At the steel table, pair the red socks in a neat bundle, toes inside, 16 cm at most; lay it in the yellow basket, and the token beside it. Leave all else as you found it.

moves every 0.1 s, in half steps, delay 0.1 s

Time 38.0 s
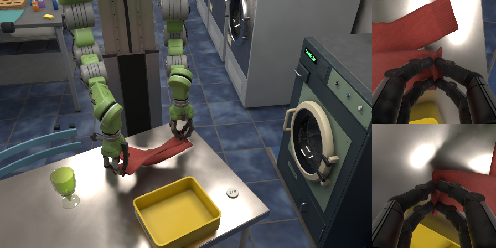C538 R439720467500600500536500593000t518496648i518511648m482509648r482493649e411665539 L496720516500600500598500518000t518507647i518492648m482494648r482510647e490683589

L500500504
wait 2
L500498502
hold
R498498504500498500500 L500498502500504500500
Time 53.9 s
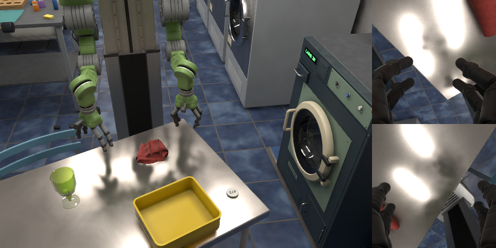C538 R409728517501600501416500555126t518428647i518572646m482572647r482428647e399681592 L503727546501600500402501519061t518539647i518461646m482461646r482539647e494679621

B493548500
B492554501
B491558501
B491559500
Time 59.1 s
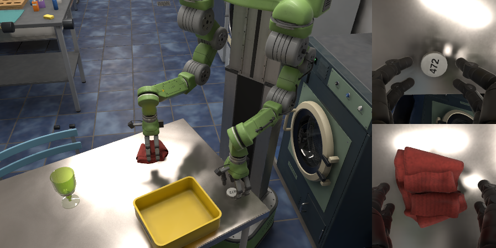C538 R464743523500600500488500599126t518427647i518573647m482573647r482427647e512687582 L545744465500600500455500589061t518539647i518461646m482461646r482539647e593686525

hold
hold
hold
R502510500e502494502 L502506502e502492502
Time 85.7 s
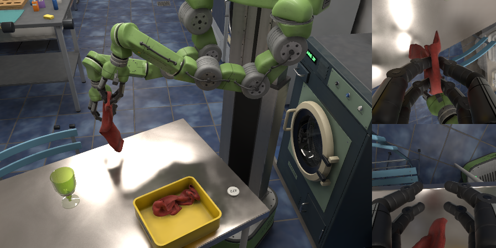C538 R410720552501600500588500548030t518477647i518523646m482523647r482477647e483671573 L429673511465593499407465502000t519509648i518493648m482493648r482507648e520650514

R489496528 L491556520486538503500
R493498514 L508556504
L523554487500498498500
L535550476504486494500
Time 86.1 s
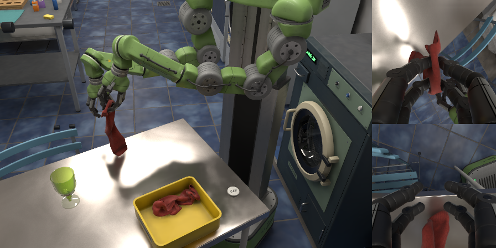C538 R408720556501600500588500548030t518477647i518523646m482523647r482477647e482671573 L429686512464593499408465519000t519509648i518493648m482493648r482507648e523658515

L541548472506482492500
L548548466508478490500
L556548463509472486500
L560548463509468486500
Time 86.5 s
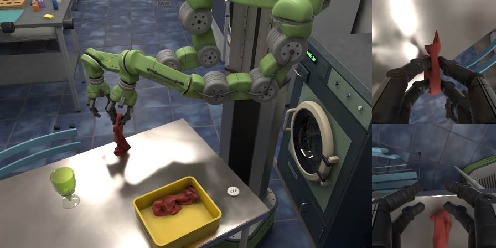C538 R408720556500600500588500548030t518477647i518523646m482523647r482477647e482671573 L440697505472596499404472501000t519509648i518493648m482493648r482507648e529665512

L562548463509466486500
L562550467511458486500
L561550471511450486500
L561554475511444486500
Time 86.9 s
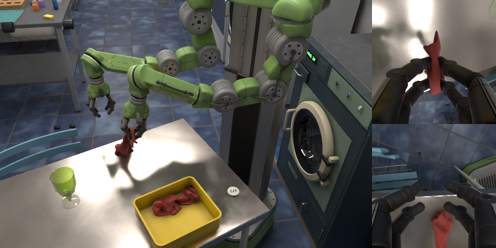C538 R408720556500600500588500548030t518477647i518523646m482523647r482477647e482671573 L453708498481598499407482469000t519509648i518493648m482493648r482507648e537672509

L561554477511440488500
L563552479509440488500
L567552481507440488500
L571550487506438490500
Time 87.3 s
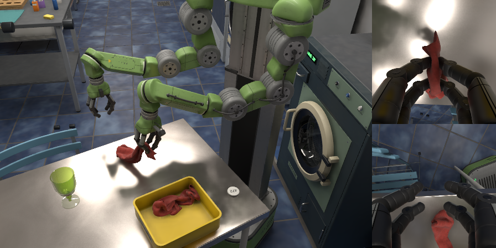C538 R408720556501600500588500548030t518477647i518523646m482523647r482477647e482671573 L467720493490599500430493429000t518509648i518493648m482493648r482507648e546680508

L570546493504438490500
L572544503503436488500t500467479
L574542507503436488500
L574540509502440492500
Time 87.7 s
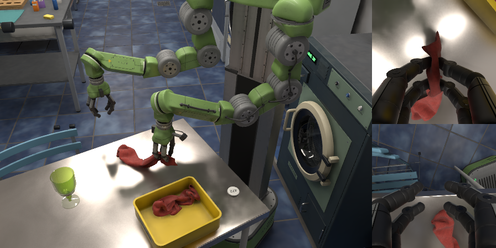C538 R408720556500600500588500548030t518477647i518523646m482523647r482477647e482671573 L483730493497600499471499404000t518509648i518493648m482493648r482507648e557687510

L572538511502446494500
L566534511500454496500
L560530511500462498500
L557530513500466500500
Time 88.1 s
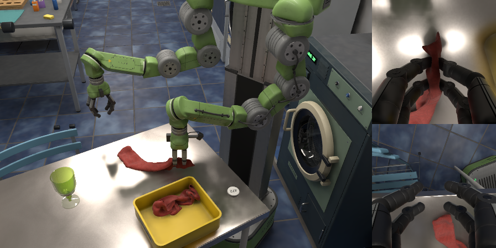C538 R408720556500600500588500548030t518477647i518523646m482523647r482477647e482671573 L497738495500600500507500400000t517509648i518493648m482494648r482507648e570694513

L555528515500468500500
L547524516500474500500
L537518512500482500500
L522508507500490498500
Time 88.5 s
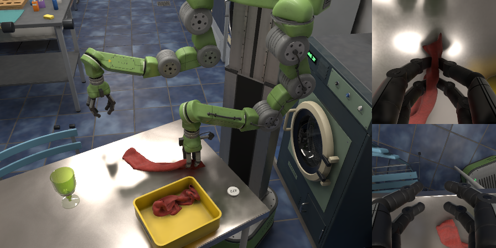C538 R408720556500600500588500548030t518477647i518523646m482523647r482477647e482671573 L507744498499600500526500404000t517509648i518493648m482494648r482507648e581697515

hold
hold
L500500500
hold
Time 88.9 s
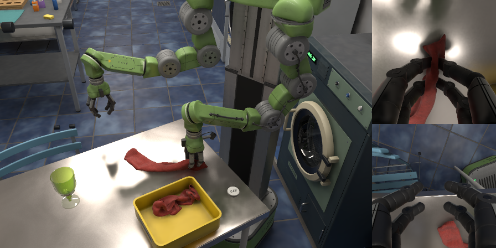C538 R408720556500600500588500548030t518477647i518523646m482523647r482477647e482671573 L508744499500600500528500404000t517509648i518493648m482494648r482507648e581697515

hold
R504496500 Lm500543467
hold
R504498500
hold
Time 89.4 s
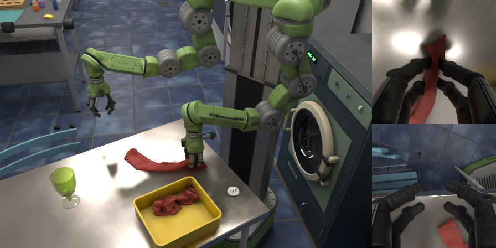C538 R409720556500600500588500548030t518477647i518523646m482523647r482477647e482671573 L508744499500600500528500404000t517509648i518493648m482495647r482507648e581697515

hold
R513496487500510500500t500497500i500502500m500503500r500497500
R525494469500520500500i500503500
R538492450500532500500m500503500
R549492436500542500500
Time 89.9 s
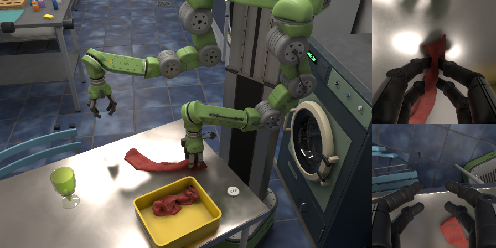C538 R412719551500600500592500538034t518475647i518525647m482525647r482475647e485672572 L508744499500600500528500404000t517509648i518493648m482495647r482507648e581697515

R559496429500546500500
R563498429500548500500
R567498431498548500500
R569502431498548500500
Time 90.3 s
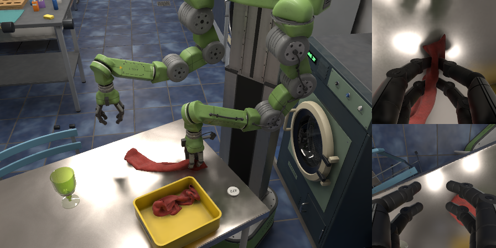C538 R425718535500600500600500504036t518474647i518526647m482526647r482474647e492676570 L508744499500600500528500404000t517509648i518493648m482495647r482507648e581697515

R569506435500548498500
R571510437500548498500
R567510443498544500500
R558510453498538500500e518510499
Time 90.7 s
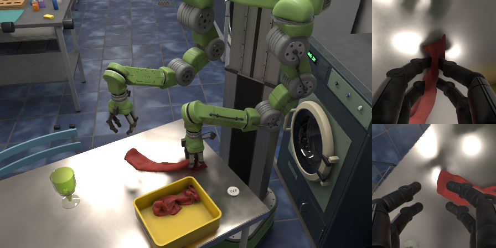C538 R440720521499600501595501468036t518474647i518526647m482526647r482474647e497681568 L508744499500600500528500404000t517509648i518493648m482495647r482507648e581697515

R544510466498528498500e512502499
R529506479498516498500e506504498
R514502491498508500500e504504500
R506500498
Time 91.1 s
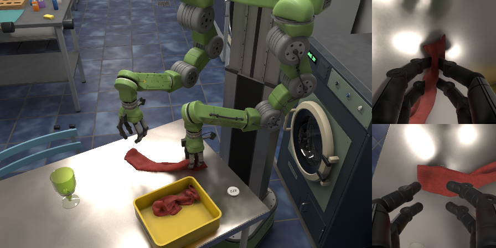C538 R448722514500600500587500452036t518474647i518526647m482526647r482474647e499681568 L508744499500600500528500404000t517509648i518493648m482495647r482507648e581697515

R502500502500500498500
hold
R500498500500500500500
R500502500t500503500i500497500m500497500r500503500
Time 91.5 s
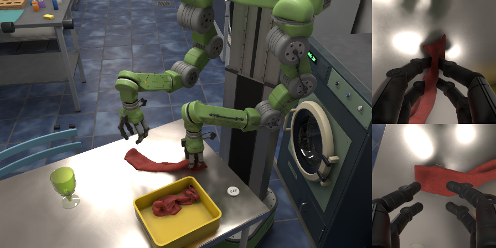C538 R448722514500600500587500451036t518474647i518526647m482526647r482474647e499681568 L508744499500600500528500404000t517509648i518493648m482495647r482507648e581697515

R498518502500510500500t500504499i500494499m500494499r500506499
R494540504500520500500t500513496i500482494m500482494r500519494
R488564503500528500500t500503499i500496499m500496499r500504499
R486580503500532500500t500498501i500504501m500504501r500496501
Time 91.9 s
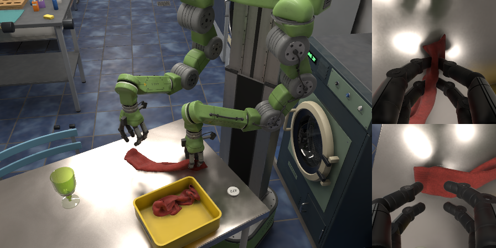C538 R447729515501600500582500442017t518482645i518516644m482516644r482485644e498686568 L508744499500600500528500404000t517509648i518493648m482495647r482507648e581697515

R490578504500524502500i500509503
R496564502498514502500
R500548502i500502501m500502501
R502536502t500502500i500498500m500498500r500502500
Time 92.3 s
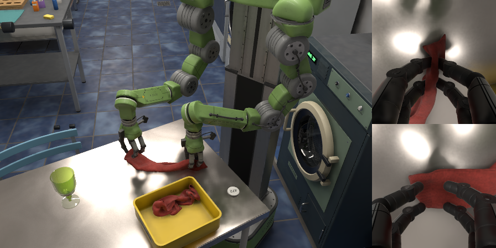C538 R445745515501600500572499430029t518478646i518523646m482523646r482478646e499693569 L508744499500600500528500404000t517509648i518493648m482495647r482507648e581697515

R502520500t500505500i500496500m500496500r500505500
R502508500i500495500m500495500
R504504500t500504500i500496500m500496500r500504500
R506504498t500504500i500496500m500496500r500504500
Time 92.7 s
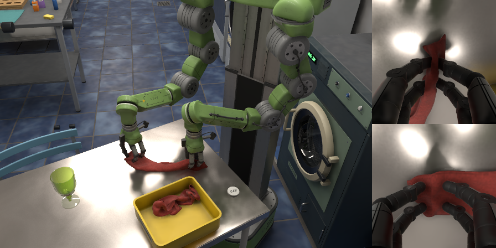C538 R445748515500600500572500430021t518482646i518519646m482519646r482482646e499694569 L508744499500600500528500404000t517509648i518493648m482495647r482507648e581697515

R508504498i500496500m500495500r500504500
R508504498t500503500i500496500r500504500
R508504496t500503500i500496500m500496500r500504500
R510504496t500503501i500496500m500495500r500504501
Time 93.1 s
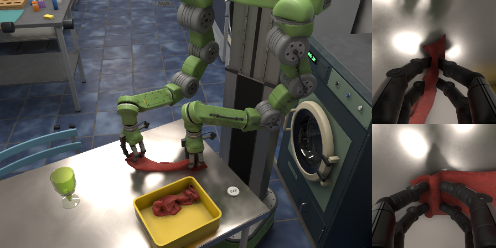C538 R445748514500600500572500430012t518487646i518515646m482515646r482486646e499694569 L508744499500600500528500404000t517509648i518493648m482495647r482507648e581697515

R510504496t500503501i500496500
R510504496t500503501i500496500m500495500r500504500
Rt500504500i500495500m500495500r500505500
R506502500t500505500i500495500m500495500r500505500 L500496500
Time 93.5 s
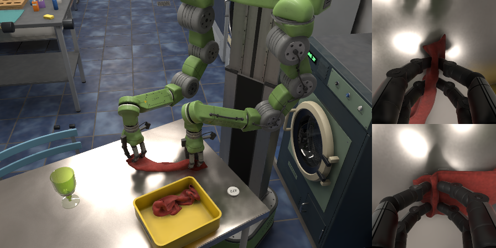C538 R447748513500600500572500430006t518490647i518512647m482510647r482489647e500694568 L508744499500600500528500404000t517509648i518493648m482495647r482507648e581697515

R504484500t500505500i500494500m500494500r500505500 L500480500
R502462500t500505500i500494499m500493499r500506499 L500462498
R496442500t500506499i500493499m500492499r500507499 L498450494
R492432498t500503499i500494499m500492499r500508499 L497442488
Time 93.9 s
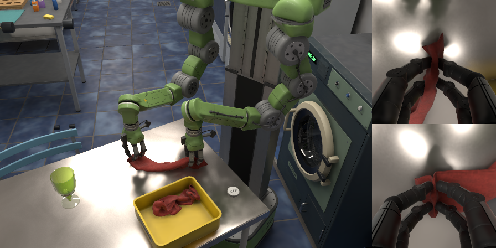C538 R447743513500600500572500430001t518493648i518510648m482508648r482491648e499692568 L507738498500600500528500404000t517509648i518493648m482495647r482507648e580695515

R484424491500504500500t500508496i500488495m500488495r500511495 L487436473500504500500
R473420485502508500500t500520489i500472484m500472483r500528484 L478434457500510500500
R465426480502512500500t500530481i500459471m500459469r500541470 L472442447500516500500
R461438478500514500500t500533478i500455467m500456465r500545466 L473454443500518500500
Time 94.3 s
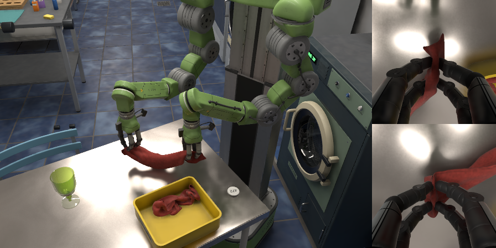C538 R442726510500600500569500427000t518493648i518509648m482507649r482491648e493684562 L504725491500600500523500403000t517509648i518493648m482495647r482507648e572686512

R471458485500512500500 L478468453500514500500
R482474491500508500500m500456466 L487480469500510500500
R492486496 L497490488
L502496498
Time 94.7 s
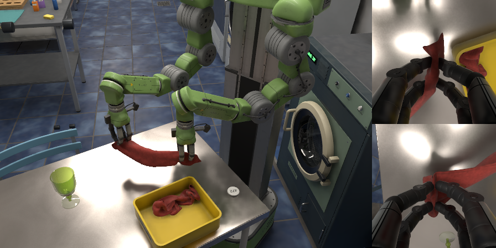C538 R436719507500600500563500422000t518493647i518509648m482507648r482491648e488679558 L499719482500600501513501401000t517509648i518493648m482494647r482507648e567681509

R502498502
hold
hold
hold
hold
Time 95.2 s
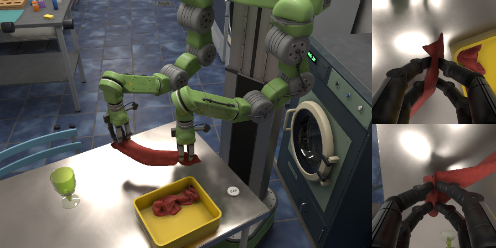C538 R436718507500600500563500422000t518493647i518509648m482507648r482491648e488679558 L499719482500600500513500401000t517509648i518493648m482494647r482507648e567681509

R500500500e500492500
hold
hold
hold
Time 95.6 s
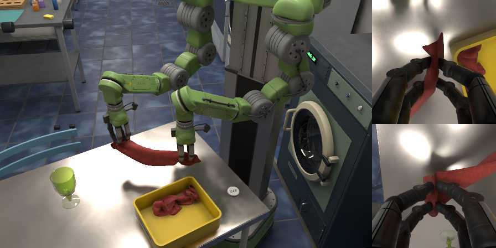C538 R435719507500600500563500422000t518493647i518509648m482507648r482491648e488678558 L499719482500600500513500401000t517509648i518493648m482494647r482507648e567681509

hold
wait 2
R504522502 L498522504
R506546506e500516502 L496546508e504524504
R509564520e506506506 L503564518e516532511
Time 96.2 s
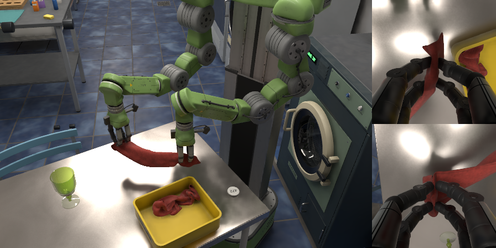C538 R436724507500600500563500422000t518493647i518509648m482507648r482491648e489681559 L499724482500600500513500401000t517509648i518493648m482494647r482507648e567684509

R514570535e513500515 L513568533e527538515
R522564545 L520564545
R524552551 L522554551
R524544553 L522546551
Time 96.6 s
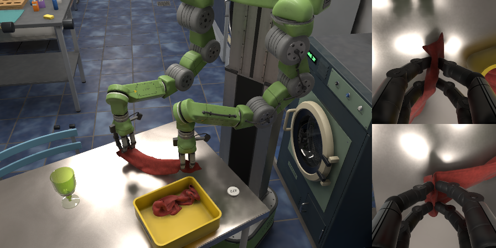C538 R439738516500600500563500422000t518493647i518509648m482507648r482491648e496684567 L502738491500600500513500401000t517509648i518493648m482495647r482507648e574692513

R522540549 L520540547
R516532539 L516532539
R511524527t501532479i500456467r500544467 L513524529t501468479r500455466
R507510514t501522486i500467478m500468477r500532478 L507510514t501477486i500532478m500531479r500467478
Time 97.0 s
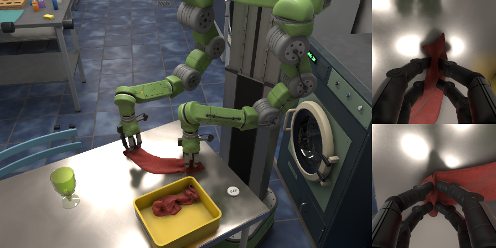C538 R443745525500600500563500422000t518493647i518509648m482507648r482491648e502687573 L505745500500600500513500401000t517509648i518493648m482495647r482507648e579695515

Rt501511494i500482491m500483491r500518491 L504500504t501487494i500517491m500515492r500483491
R502494502t500495499i500501498m500503498r500498498 L502494500t501502499i500496498m500495499r500504498
R502492500t500499500i500499499m500500499r500500499 L502492500t501499499i500499498m500498499r500501498
R502490500t500493500i500505499m500506499r500494499 L502490500t501505499i500494498m500492499r500506498
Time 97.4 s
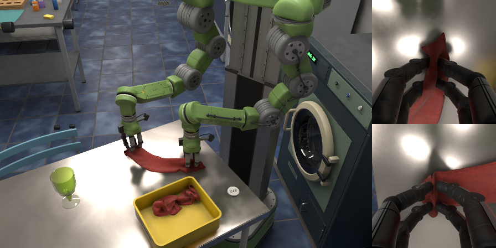C538 R443745525500600500563500422002t518491647i518509646m482509647r482490647e503687574 L505745500500600500513500401003t518510647i518491647m482492647r482509647e580695515

R502486500t501496500i500504500m500504499r500497500 L502488500t501502499i500497499m500495499r500504499
R500474502t500492500i500508500m500509499r500492500 L502476500t500508500i500491500m500491500r500508500
R500458500t500499500i500503500m500503500r500498500 L502458502t500503501i500496501m500497501r500504501
R502438500t500495500i500506500m500506500r500494500 L502438502t500507501i500493501m500493501r500507501
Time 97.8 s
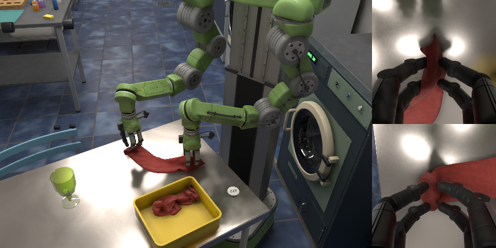C538 R443739525500600500563500422015t518484647i518515646m482516646r482484647e502685573 L506739500500600500513500401015t519516647i518484646m482484646r482515646e579693515

R502424500t500498500i500503500m500502501r500497500 L502424502t500503500i500497500m500497500r500503500
R502434502t500492500i500508500m500507500r500492500 L502434500t500508500i500492500m500492500r500508500
R502456502t500488500i500512500m500512500r500488500 L502456500t500511500i500488500m500488500r500512500
R502478500i500511500r500489500 L500478500t500510500e498478500
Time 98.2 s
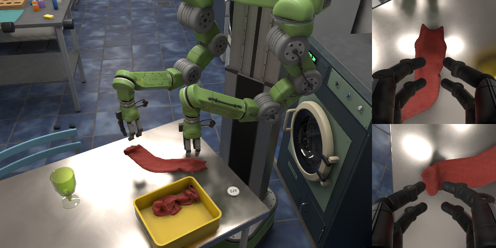C538 R443726525500600500563500422029t518477647i518522646m482522647r482477647e501680573 L506726500500600500513500401031t519524647i518477647m482477647r482523647e578687515

Rm500508500
R500498500
L502500502
hold
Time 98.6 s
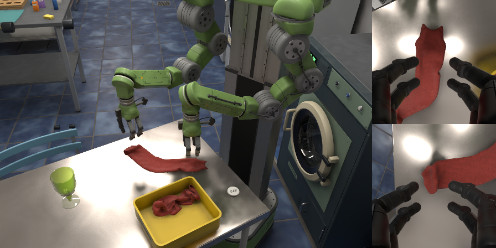C538 R443725525500600500563500422043t518470647i518530647m482530646r482470647e501679572 L505725500500600500513500401044t519530647i518470647m482470647r482530647e577685515

hold
R504498502
hold
hold
hold
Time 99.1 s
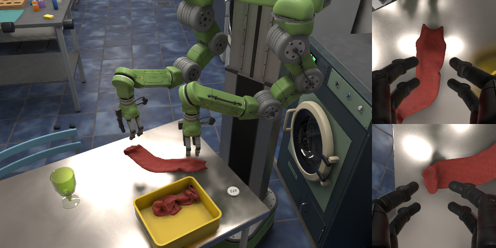C538 R443725525500600500563500422043t518470647i518530647m482530646r482470647e501679573 L505725500500600500513500401044t519530647i518470647m482470647r482530647e577685515

L499492480500514500500
L496484458500530500500
L493478434500546500500
L490474413498558500500
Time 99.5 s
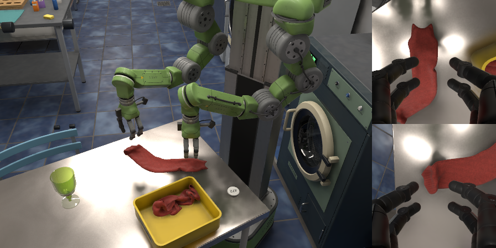C538 R443725525500600500563500422043t518470647i518530647m482530646r482470647e501679573 L504722491500600501492501400044t519530647i518470647m482470647r482530647e574681513

L486476403498564502500
L485484397500566502500
L483492397500566500500
L481496397498568500500
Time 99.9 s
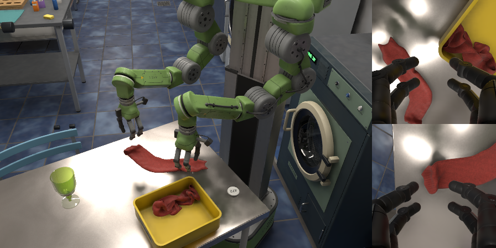C538 R443725525500600500563500422043t518470647i518530647m482530646r482470647e501679573 L501719469500600501446501416044t519530647i518470647m482470647r482530647e566675505

L481498401498564502500
L482498411498558502500
L487498433498546502500
L492498458498530502500
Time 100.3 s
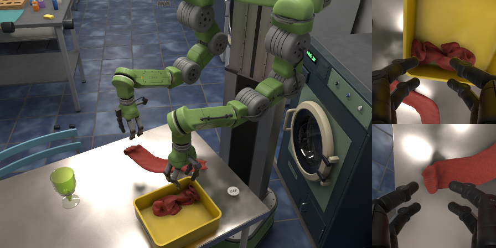C538 R443725525500600500563500422043t518470647i518530647m482530646r482470647e501679573 L497719450501600501415501447044t519530647i518470647m482470647r482530647e557670495

L497498480498514502500
hold
L502500502498500500500
hold
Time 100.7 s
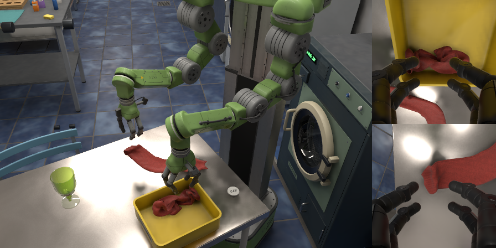C538 R443725525500600500563500422043t518470647i518530647m482530646r482470647e502679573 L496719447500600500412500452044t519530647i518470647m482470647r482530647e556669493

R500500502 L502502500
R498500508 L498516492
R493498514 L493536482
R485496521 L491558476
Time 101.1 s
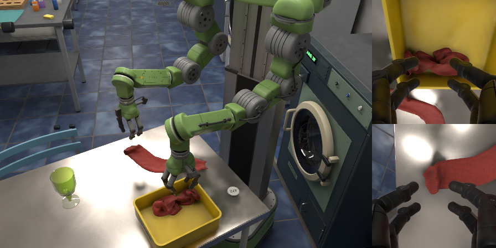C538 R442725527500600500563500422043t518470647i518530647m482530646r482470647e501679573 L495723445500600500412500452044t519530647i518470647m482470647r482530647e555671492

R479496529 L491572474
R479496529 L493570482
R481496525 L496560492
R483496523 L500550498
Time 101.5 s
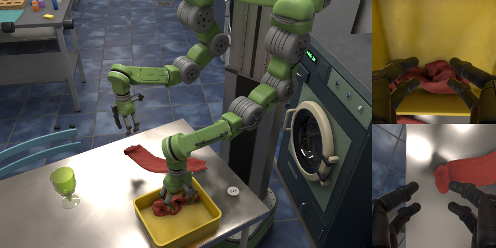C538 R437724532500600500563499422043t518470647i518530647m482530646r482470647e500678574 L493738441501600500412501452044t519530647i518470647m482470647r482530647e553676489

R483496523 L502546502
R483496523 L502540502
R485496519 L502534500e500522500
R491496512 L502520500e500518500
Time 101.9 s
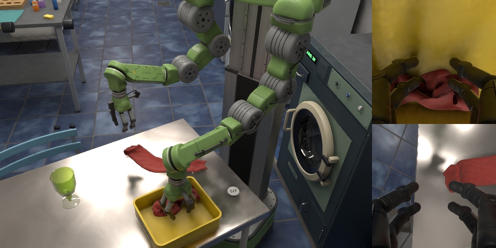C538 R433724537500600500563499422043t518470647i518530647m482530646r482470647e499678574 L493747441500600500412500452044t519530647i518470647m482470647r482529646e553680489

Le500508500
R502498500
Lt500497500i500503500m500503500r500499501
Lt500494500i500505500m500505500r500497501
Li500505500m500505500
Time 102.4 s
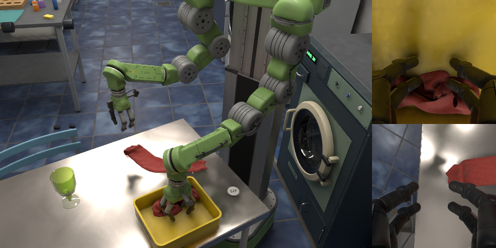C538 R433724538500600500563500422043t518470647i518530647m482530646r482470647e499678574 L493747441499600500412499452041t519528647i518471647m482471647r482528646e553681490

Lt500494500i500505500m500505500r500496501
Lt500494500i500505500m500505500r500496501
Lt500494500i500505500m500505500r500496501
Lt500494500i500505500m500505500r500496500
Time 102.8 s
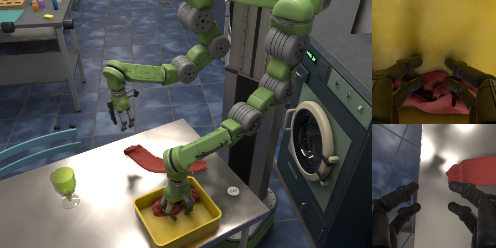C538 R433724538500600500563500422043t518470647i518530647m482530646r482470647e499678574 L493747441499600500412499452027t519520647i518477647m482477647r482525646e553681490

Lt500495500i500505500m500505500r500495500
Lt500495500i500505500m500505500
Lt500495500i500505500m500506500r500496501
Lt500495500i500505500m500506500r500496501
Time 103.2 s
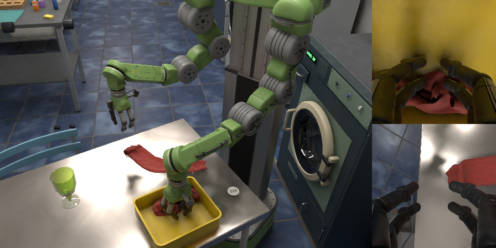C538 R433724538500600500563500422043t518470647i518530647m482530646r482470647e499678574 L493747441499600500412499452015t519514647i518483647m482483647r482521646e553681490

Lt500495500i500505500m500506500
Lt500495500i500505500m500506500r500496501
Lt500495500i500505500m500506500r500496501
Lt500495500i500505500m500506500r500496501
